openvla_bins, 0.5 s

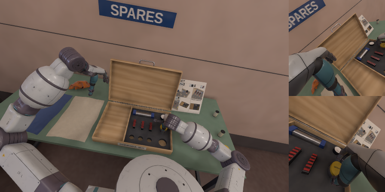R 151 241 1059, -14 73 67, 31 -62 73, 49, tips 22 20 153, 30 91 154, 6 89 154. L -274 -57 824, -13 73 68, -44 57 -70, 119, tips 21 14 152, 30 -130 154, 6 -130 154. Base. Camera 928, 13 -73 -67

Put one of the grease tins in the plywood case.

127 132 132 128 128 128 74 128 126 128 128 130 128 127 130 129 128 128 128 128 128 128 255 128 128 128 128 128 128 128 128 128 128 128 128
